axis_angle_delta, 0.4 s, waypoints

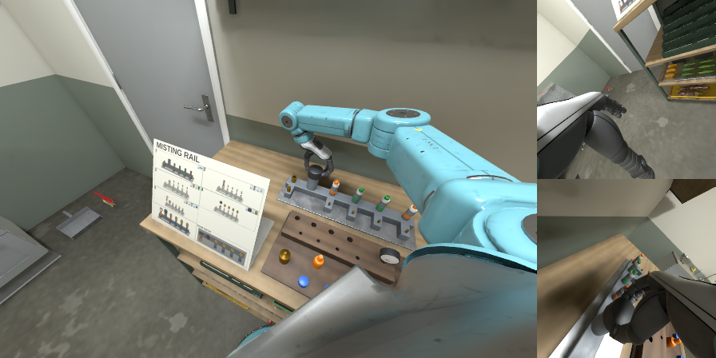R 456 -439 985, 0 -1 -100, -84 -54 1, 45, tips 14 16 124, 24 76 125, 7 77 125. L 150 400 753, 0 0 -100, -100 0 0, 96, tips 15 12 123, 21 -106 124, 4 -106 125. Base. Head -30 46. Camera 116 -40 1438, 61 -35 -71, -50 -87 0

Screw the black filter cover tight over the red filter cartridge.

right position: 0.0 0.0 0.1; rotation: 0.27 -0.16 -0.95 1.6; gripper: 3.1; thumb: 0.6 2.8 -0.6; index: -0.1 -1.3 -0.2; middle: 0.0 -1.3 -0.3
left position: 0.0 0.0 0.0
